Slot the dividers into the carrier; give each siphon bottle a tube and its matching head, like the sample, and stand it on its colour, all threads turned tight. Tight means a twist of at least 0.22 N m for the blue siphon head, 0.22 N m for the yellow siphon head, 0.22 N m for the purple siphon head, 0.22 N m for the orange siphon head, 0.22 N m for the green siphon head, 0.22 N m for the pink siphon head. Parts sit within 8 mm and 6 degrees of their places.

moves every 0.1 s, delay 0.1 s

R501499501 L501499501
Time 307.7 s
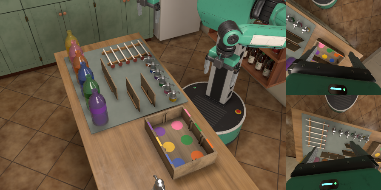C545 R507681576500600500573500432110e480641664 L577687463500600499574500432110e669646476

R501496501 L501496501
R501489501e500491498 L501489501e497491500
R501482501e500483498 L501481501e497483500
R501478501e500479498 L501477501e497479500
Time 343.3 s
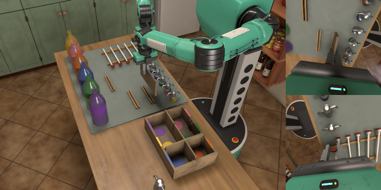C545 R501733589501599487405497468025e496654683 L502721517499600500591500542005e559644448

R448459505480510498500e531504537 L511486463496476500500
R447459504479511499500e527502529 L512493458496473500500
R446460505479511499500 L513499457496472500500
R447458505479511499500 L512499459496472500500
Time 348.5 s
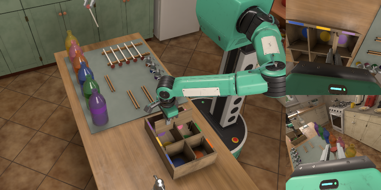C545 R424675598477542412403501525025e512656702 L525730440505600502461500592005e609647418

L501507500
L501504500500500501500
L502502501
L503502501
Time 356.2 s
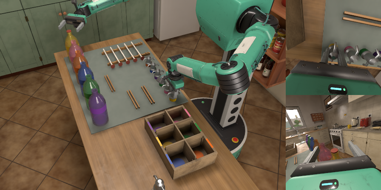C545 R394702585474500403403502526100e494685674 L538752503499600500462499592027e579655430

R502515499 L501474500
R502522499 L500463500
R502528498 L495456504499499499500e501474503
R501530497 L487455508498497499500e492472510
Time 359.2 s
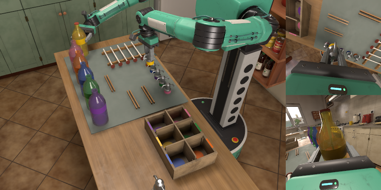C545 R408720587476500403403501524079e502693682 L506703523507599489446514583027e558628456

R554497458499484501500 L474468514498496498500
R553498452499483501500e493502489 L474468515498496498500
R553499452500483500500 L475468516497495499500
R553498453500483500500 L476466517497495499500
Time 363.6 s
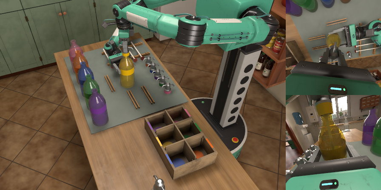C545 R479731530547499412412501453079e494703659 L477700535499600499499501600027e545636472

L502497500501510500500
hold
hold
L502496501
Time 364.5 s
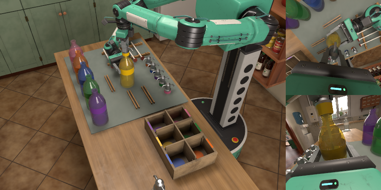C545 R479731530547499412412501453079e494703659 L477700535499600499528501596027e545637471

L502497500501501500540
L502498500501500500540
L502502499500500500540
L502502499500500500500
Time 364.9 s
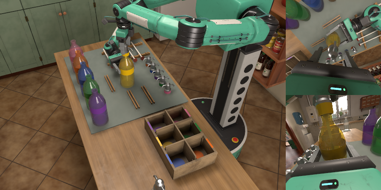C545 R479731530547499412412501453079e494703659 L477700536499600500528500596083e545637471

L504502496500499500500
L515501479500493500500
L525501460500488500500
L519500451501485500500
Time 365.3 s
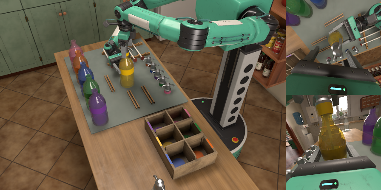C545 R479731530547499412412502453079e494703659 L481701530499600499522501598094e547637467

L504500455501484500500e516499477
L484500470500484500500
L471499486499485500500
R501499501499499501500 L470500508499485500500
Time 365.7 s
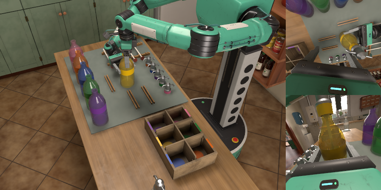C545 R479731530547499412412502453079e494703659 L479701514499600500499500600094e554636457

L477500525500484500500
L495500537500484500500
R502499500 L514499540500484501500
L533499532500485501500
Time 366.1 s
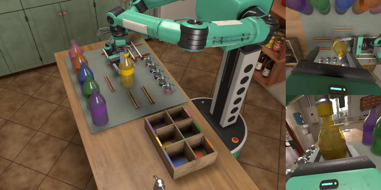C545 R479731530547498412412501453079e494703659 L472702525500600500476500597094e547637467

L545499517500485500500
L546499496500484500500
L539500478501484500500
L522500467501485500500
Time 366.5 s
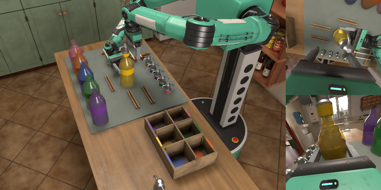C545 R479731530548499412412501452079e494703658 L489702529498600499455500589094e551632463

L503500464500485499500
L483500474500485499500
L470500488500484500500e489504512
L469500510500484500500e480502526
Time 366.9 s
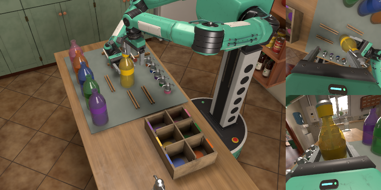C545 R479731530547499412412502453079e494703658 L489702518499600500438499579094e557632455

L475499529500485500500
L492499542500485500500
L510499545500485501500
L530499536500485501500
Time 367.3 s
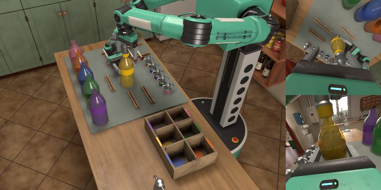C545 R479731531547498412412501453079e494703659 L480702530500600500420500560094e549632467

L542499521500485500500
L543499499500484500500
L536500482501484500500
L518500470501485500500
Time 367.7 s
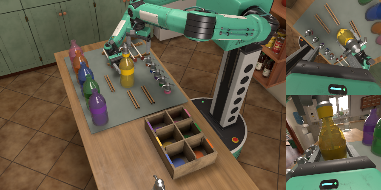C545 R479731530548499412412501452079e494703658 L495702536498600499408499540095e552626466

L499500467500485499500
L479500476500485499500
L467500491500484500500
L464500513500484500500
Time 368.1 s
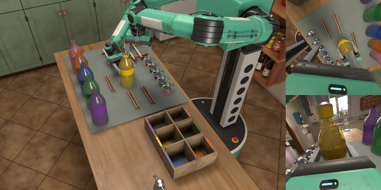C545 R479731530547499412412502453079e494703658 L494702525499600500402499521094e557626459

L470500530500484500500
L487499543500485501500
L505499546500485501500e486493533
L525499538500485501500
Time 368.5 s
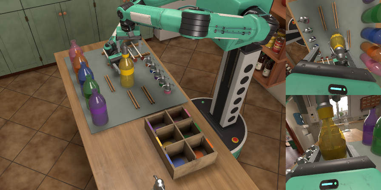C545 R479731530547498412412502453079e494703659 L482703536500600500400500498094e548627472

L533499522500486501500
L512499499500491500500
L482500480
L466501471
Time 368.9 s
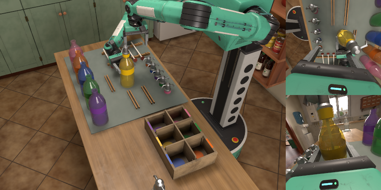C545 R479731530547499412412500453079e494703658 L490703546499600499402498479094e548622477

L466501471
L481499482
L495498493
hold
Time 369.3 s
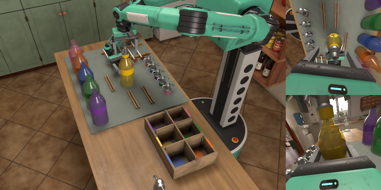C545 R479731530548498412412502452079e494703658 L477703535500600500402500479094e546627476

hold
L500500499500499501460
L499500498500498501460
L500499498500498500460
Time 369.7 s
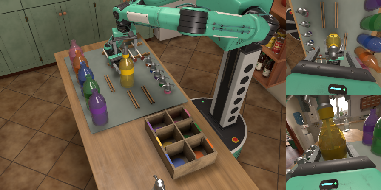C545 R479731530547499412412501453079e494703658 L477703535499600500403499478080e547627475

L501498499500498500460
L501499500500499500460
L501499499500502500470
L501501499500516500500
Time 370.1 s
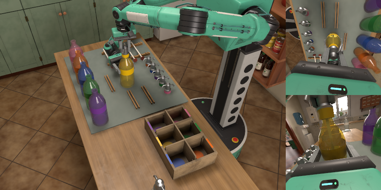C545 R479731530547499412412502453079e494703658 L477703535499600500403499476027e547627476

L501501499500531500500
L502501499500539500500
L502501500500540500500
L502501500500540500500
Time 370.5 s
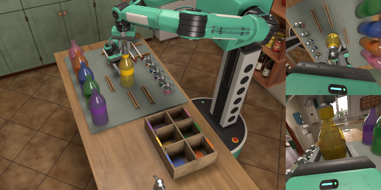C545 R479731530547499412412502453079e494703658 L476703535499600500401499512027e546629474

L502501499500540500500
L502501499500541500500
L502501500500543501500
L502501500500542501500
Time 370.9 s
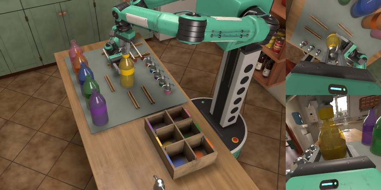C545 R479731530546499411411501454079e494703659 L476703535499600500428500569027e546633473

L502501500500539500500
L503501500500526499500
L502501500500511500500
hold
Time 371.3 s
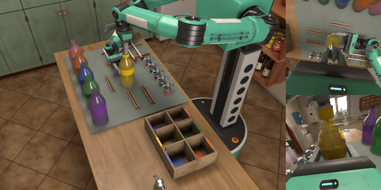C545 R479731530546499411411501454079e494703659 L476703535499600500463499593027e545636472

hold
R501498499500500500500
hold
hold
hold
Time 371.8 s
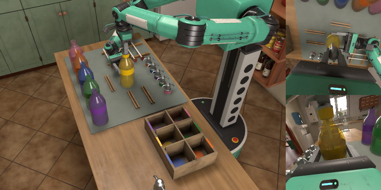C545 R479731530546499411411501454079e494703659 L476703535499600500464499593027e545636472

R502498499500500500500
hold
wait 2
R501499500500499500518
R501500500500498501500 L503500499
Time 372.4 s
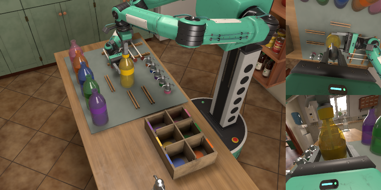C545 R479731530546499411411501454079e494703659 L476703535499600500464499593027e545636472

L503499499
R501500501 L502498499
R499498505 L502492499
R496497511 L503483497
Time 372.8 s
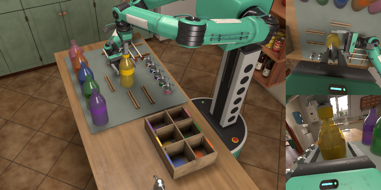C545 R479731531547499412412501453097e494703659 L476703535499600501465499594027e545636471

R495496521503500502500 L505467493
R496496530507500504500 L509455485500501501500
R502499531514500506500 L517456470
R510504527519501509500 L523465455500502501500
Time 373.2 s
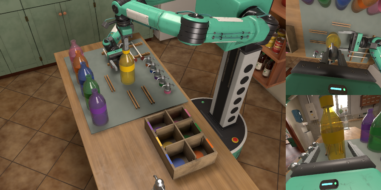C545 R476730539547505412412500453097e495699665 L478692532499600500465500594027e548631469

R514505522522501511500e497459522 L527473445500502500500
R516506520522501510500e496458516 L528476443500502500500
R516507521523501510500 L528479443500502500500
R516507523523500511500 L529482443500502500500
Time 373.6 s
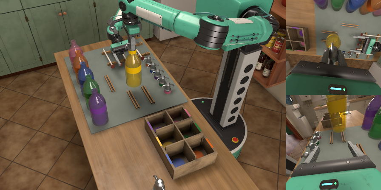C545 R480733549543536417411502455097e494682676 L488680510499600500468500595027e562625453

R515506523523500511500 L529487442500502500500
R515506523523501511500 L529491440500502501500e542505466
R516505523523501511500 L530496440501502500500e542507469
R515504524523501511500 L530497440501502500500e542509472
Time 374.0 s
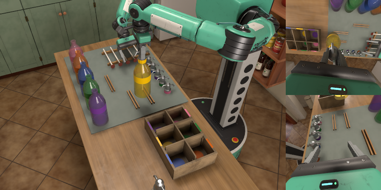C545 R487736559533567434410502457097e494665680 L499676486498600499471500596027e580626437

R515505524523501510500 L530498441500502500500e542511475
R514505525523501510500 L529498441500502500500e540511479
R514504525523501511500e494481486 L529498441500502500500e539512482
R514503525523501511500e494492486 L528498442e537513484
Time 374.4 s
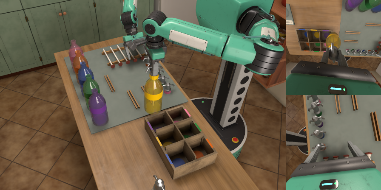C545 R493738570520589460409502459097e493651677 L511676460499600500474500597027e599630425

R513502525522501510500e493497485 L529498443500502500500e535512487
R512501523520501509500 L527498447500502500500e532511490
R509501518515501507500 L520497460e522507494
R506500512510500505500 L513497475e512504497
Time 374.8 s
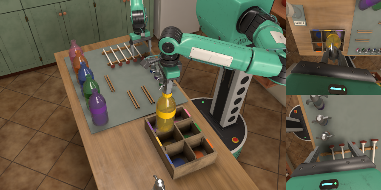C545 R497740579507599486408501461097e490647671 L522676438499600500476500597027e615636419

R503500507505500502500 L506496489500501500500e504502499
L502496497e499500500
R501500502 L501496501500500500500e496498501
R501500501500500500500
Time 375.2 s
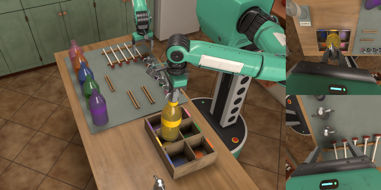C545 R499740583501600499408501461097e489645668 L526676427499600500477500597027e619637418

R501499501 L501496502
hold
hold
hold
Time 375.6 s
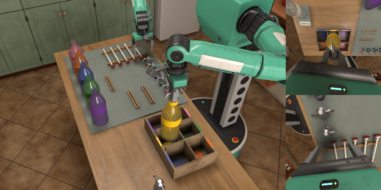C545 R499740583501600499408501461097e489645667 L526676427499600500477500597027e619637419

R501500502 L501496503
R501501503 L501496504
hold
hold
hold
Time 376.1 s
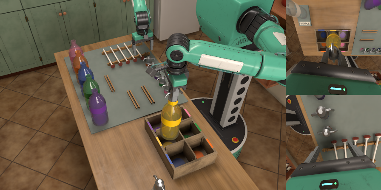C545 R499740583501600499408501461097e489645668 L526676428499600500477500597027e619637419

R500502501500500501460 L501498502500502500500
R500505501500500501460 L501501502500504500500
R501510502500500500460 L501507502500505499500
R501514503500500500466e498516499 L501513502500505499500
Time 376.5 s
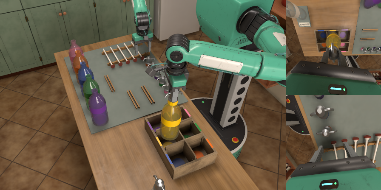C545 R499742583500600499408500461060e489646667 L526678428499600500481500598027e619637418

R501517503500500501500e498523501 L501522502
R501517503 L501529502
R501516502 L502535502
R501516501 L502536501
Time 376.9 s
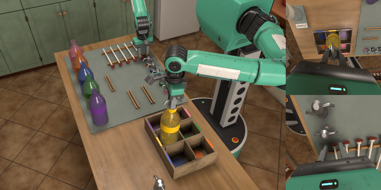C545 R499749584500600500408500461037e488653668 L526689428499600500484500599027e620641418

R501515501 L502529501
R500513501 L501518501
R501509501 L501508502e497501500
R501505501 L501503502e495497501
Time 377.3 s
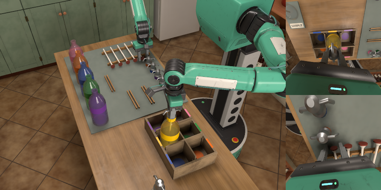C545 R499756584500600500408500461037e487657666 L526702428499600500484500599027e620646417

R501502501 Le495497501
hold
hold
hold
hold
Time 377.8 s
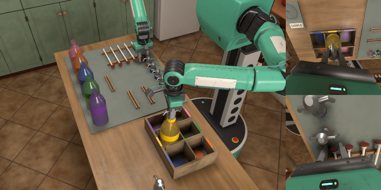C545 R499757584500600499408500461037e487657666 L526702428500600500484500599027e619645417

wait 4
R501499500500500500463 L501501501500500500523
L501500501
L501498501
L501495501
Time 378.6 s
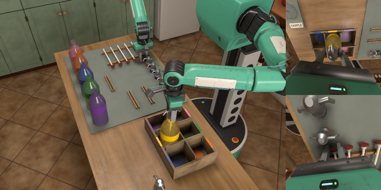C545 R499756584500600500408500461025e487657665 L526702428500600500484500599050e619645417

L501490501
R500498501 L501483502
R500491501 L501472508
R500481501 L502465517500499500500
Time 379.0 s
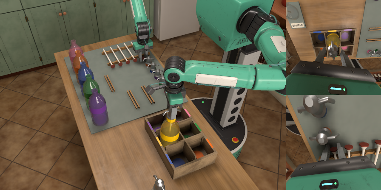C545 R499756584500600500408500461025e487657665 L526699428500600500484500599050e620644417

R499466501499500500500 L502473536500497500500
R494455500496501499500 L503488554500496500500
R480449499490504498500e518482532 L504497563500495500500e483489505
R467450498483506497500e524489542 L504499564500495500500
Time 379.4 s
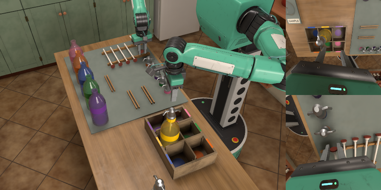C545 R497741583501600495407499463025e490652671 L527689446499600500480500598050e617640418

R458451498479508496500e526498542 L503499564500495500500
R454452497477509496500e524505537 L503500564500495500500
R452452496476509496500e520505528 L503504562500495500500
R451452496475509497500e517505522 L504511560501495500500
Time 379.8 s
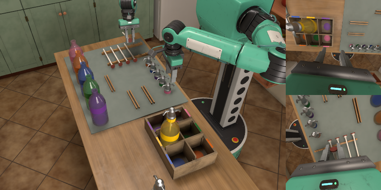C545 R479720582504594465403495475025e500650688 L528689472499600499473501596050e609635421

R451451496475509497500 L504525553501495500500
R452451496476509496500 L504538544501495500500
R452451496476508496500 L503548535500496500500
R452450496476509497500 L502554529500497501500
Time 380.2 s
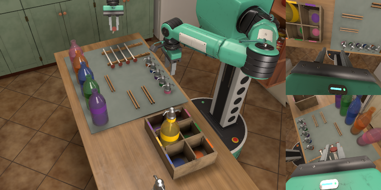C545 R457699580502575434401494490025e506652695 L530702494500600499466501594050e595635426

R453449497476509497500 L503556527501497501500
R456451498478508497500 L504554528501497500500e469524512
R467463498483506497500 L503549532500498500500
R479476498489505498500 L503542535
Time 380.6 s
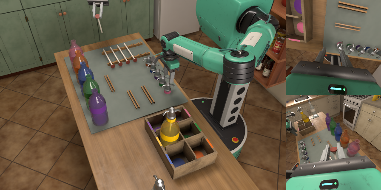C545 R437679579497549413400498503025e505655695 L530725506500600499462501592050e581644430

R490487499494503499500 L503529531500499501500
R497494499497501500500 L503516523
L503506511
hold
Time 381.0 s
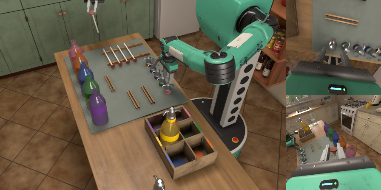C545 R432674579494542409400500507025e504656694 L531736518499600499461500592050e569652438

R502498499 L501499499
R502498499
hold
hold
L502499498
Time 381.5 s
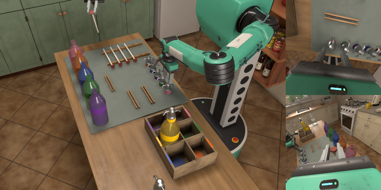C545 R432674579494542409400500507025e504656693 L531737518499600499461500592050e568652438

R503498499 L502500497
hold
R502499499
hold
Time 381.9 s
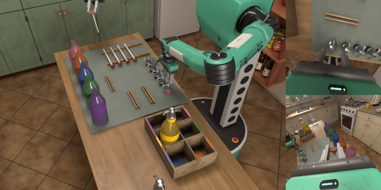C545 R433674579494542409400500507025e504656694 L531737518499600499461500592050e569652438

hold
R496491495496500500500e494499493
R488483489492500501500e490501488
R477472482486500501500e483506479
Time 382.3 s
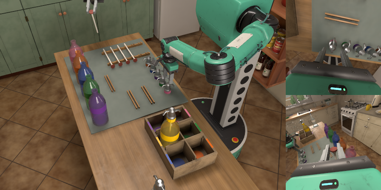C545 R431672578494538408400501506025e503656693 L531737518499600499461500592050e569652438

R468463476481500501500e479510471
R464458473478501501500
R464458473479501502500 L501499499
R468470477484501501500
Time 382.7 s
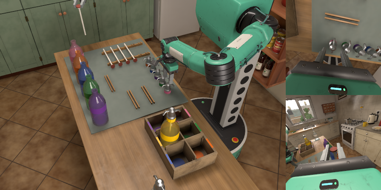C545 R419659569494516402400501506025e495660682 L531737518499600499461500592050e569653438

R474487481490501501500
R481500486
R488508491
R495510496500500500500
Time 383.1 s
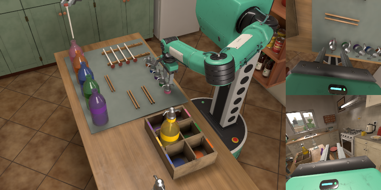C545 R406653561493500400400501507025e488664668 L531737518499600499461500592050e569652438

R500511498
R502509500
R502505500
R502502500
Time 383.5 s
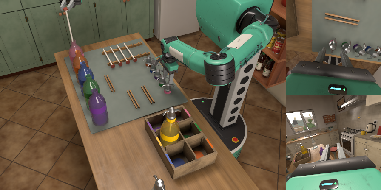C545 R405657560493500400400501506025e487666666 L531737518499600499461500592050e569652438

R502500499
hold
hold
R502506500 L502502500
R502517500 L502504499
